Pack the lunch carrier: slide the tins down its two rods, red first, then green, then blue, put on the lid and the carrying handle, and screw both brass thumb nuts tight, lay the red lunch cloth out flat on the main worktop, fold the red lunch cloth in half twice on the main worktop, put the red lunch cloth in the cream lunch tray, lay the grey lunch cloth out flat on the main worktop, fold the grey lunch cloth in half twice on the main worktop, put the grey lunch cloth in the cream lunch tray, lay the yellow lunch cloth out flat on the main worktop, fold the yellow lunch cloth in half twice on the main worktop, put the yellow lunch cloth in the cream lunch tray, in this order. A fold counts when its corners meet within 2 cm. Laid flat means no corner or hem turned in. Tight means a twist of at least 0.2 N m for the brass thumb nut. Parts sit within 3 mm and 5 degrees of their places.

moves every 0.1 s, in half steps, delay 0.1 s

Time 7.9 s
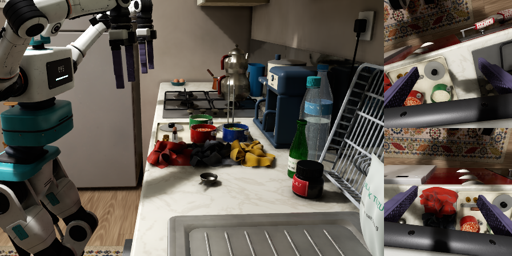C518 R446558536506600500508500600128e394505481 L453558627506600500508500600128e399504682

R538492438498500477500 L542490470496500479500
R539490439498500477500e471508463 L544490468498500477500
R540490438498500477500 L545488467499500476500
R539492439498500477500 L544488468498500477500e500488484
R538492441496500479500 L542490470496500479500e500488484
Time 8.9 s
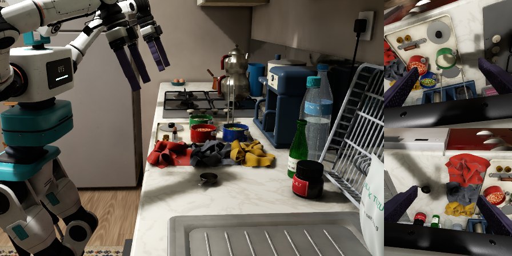C518 R463554509537593497508500600128e383511464 L472554614537593497508500600128e401500674

hold
hold
B503500495
R500500500 B511500484
B521499469
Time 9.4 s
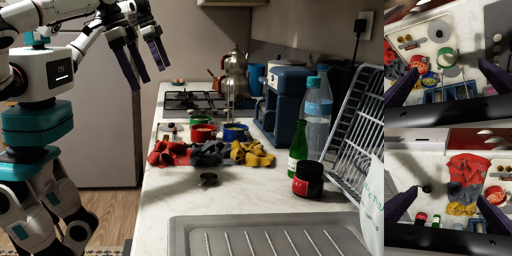C518 R463554508537593496509500600128e383511464 L473554612537593496510500600128e401500674

R504504495 L505504497 B530499454
B538498442
R500502497500502500500 L501500496 B543498435
B545497432
B545497432
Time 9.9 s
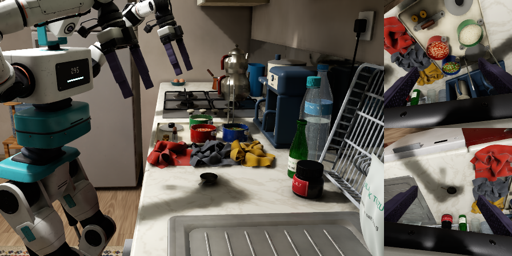C518 R465554481536593488530500595128e378511455 L496554581536593489530500596128e435500658

B542497436
B537498444
R499498502 B529499456
B519499470
L499498504 B509500485
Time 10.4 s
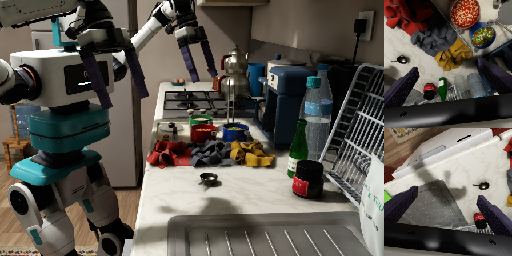C518 R461554453533593481549500587128e370511445 L513554544532593482549500587128e471500631

R499498504500498500500 L498498506
hold
hold
hold
L501508506503502503500
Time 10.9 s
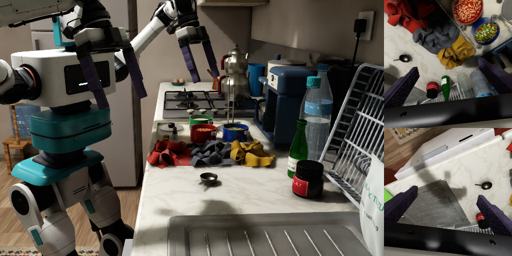C518 R460554452532593481550500587128e369511445 L513554543532593481550500587128e474500628

L499518517505506507500
L498532532507512511500
L497542542510516513500
L497548549513518516500
L497552552515520517500
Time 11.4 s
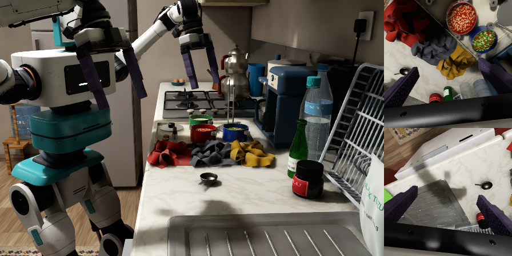C518 R461554451532593481550500587128e369511445 L513562550523596485559499581128e477504631

L497552552516520518500e515524517
L496552553516520518500e511522514
L497550552516520515500
L498544547514518514500
L498534534510512510500
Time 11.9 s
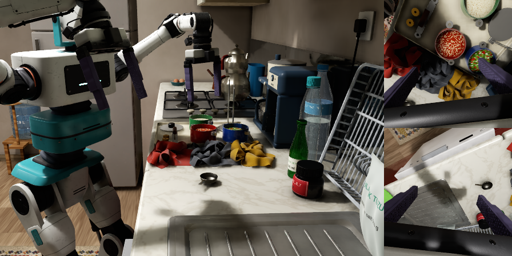C518 R461554451532593481550500587128e369511445 L512576564505600496573499568128e482512637

L498522522505506507500
L498510512505504504500
hold
L500498500500500500500
hold
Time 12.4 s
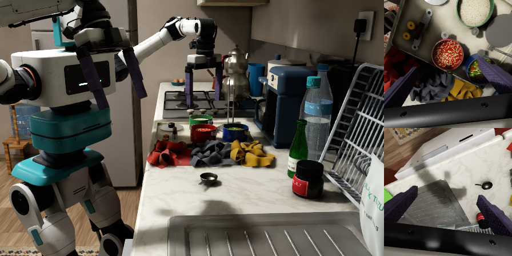C518 R461554451532593481550500587128e369511445 L511580568500600500577500564128e483515638

L500500500
L501508498
L500520497
L498536499
L499548502500500500496
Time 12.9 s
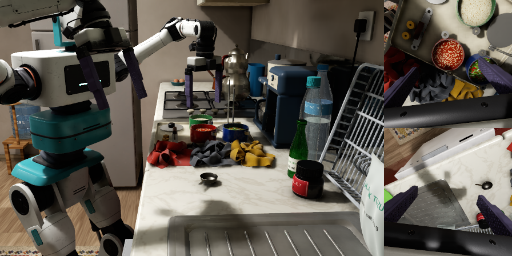C518 R461554451532593481550500587128e369511445 L511582568500600500577500564128e483515638

L500554500
L500558500500502500494e515532507
L497558500e513532506
L498558499e510524503
L498556499498502499500e509518502
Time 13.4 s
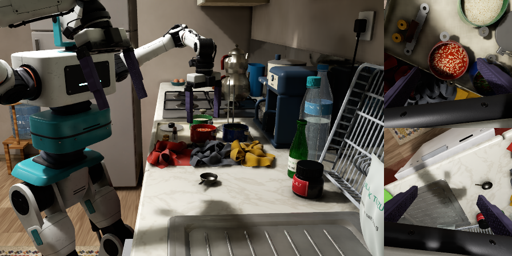C518 R461554451532593481550500587128e369511445 L511598568500600500577500563122e487522639

L498552499e507516501
L497538500
L500524500
hold
L500504500
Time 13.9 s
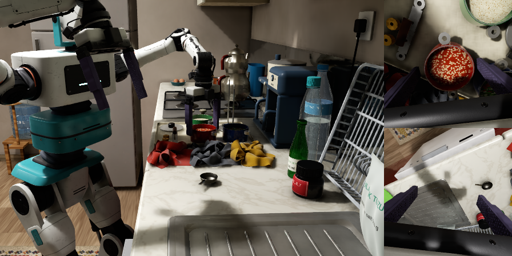C518 R461554451532593481550500587128e369511445 L511609568500600500578500563122e489526639

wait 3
L500498500500500500460
L500498500500500500460
L500500500500500500460
hold
hold
